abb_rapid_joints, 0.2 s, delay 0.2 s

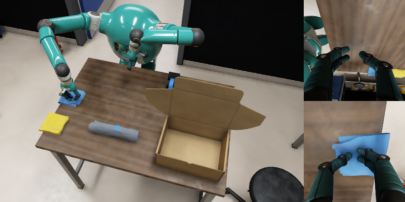R joints 135 64 -108 89 -69 73 -44, 582 -203 19, 3 -1 -100, 0 -100 1, 10, tips 0 -14 144, 12 14 146, -12 14 145. L joints 149 77 -87 122 -51 81 75, 377 106 174, -4 -20 -98, 100 -1 -4, 23, tips 0 21 146, 12 -20 147, -12 -19 147. Torso joints 351. Base. Camera 1321 470 1184, -58 -15 -80, -25 97 1
T_ROB_R: MoveAbsJ [135.4,64.1,-107.9,88.8,-69.3,73.3,-43.5], vmax, fine, tool0;
T_ROB_R: g_MoveTo 10.4;
T_ROB_R: Set_thumb [0.0,-13.9,143.8];
T_ROB_R: Set_index [11.5,13.6,145.8];
T_ROB_R: Set_middle [-11.5,13.6,145.4];
T_ROB_L: MoveAbsJ [149.3,76.7,-87.0,121.6,-51.3,81.1,74.9], vmax, fine, tool0;
T_ROB_L: g_MoveTo 22.9;
T_ROB_L: Set_thumb [0.0,20.5,145.8];
T_ROB_L: Set_index [11.5,-19.7,147.1];
T_ROB_L: Set_middle [-11.5,-19.1,146.5];
Set_torso [350.6];
Set_base [0.0,0.0,0.0];

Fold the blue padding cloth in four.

T_ROB_R: MoveAbsJ [135.1,64.6,-108.0,88.7,-69.5,73.2,-44.1], vmax, fine, tool0;
T_ROB_R: g_MoveTo 14.0;
T_ROB_R: Set_thumb [0.0,-15.8,144.5];
T_ROB_R: Set_index [11.5,15.7,146.9];
T_ROB_R: Set_middle [-11.5,15.2,146.2];
T_ROB_L: MoveAbsJ [149.3,76.7,-87.0,121.5,-51.3,81.1,74.9], vmax, fine, tool0;
T_ROB_L: g_MoveTo 22.8;
T_ROB_L: Set_thumb [0.0,21.3,145.5];
T_ROB_L: Set_index [11.5,-19.4,147.0];
T_ROB_L: Set_middle [-11.5,-19.0,146.5];
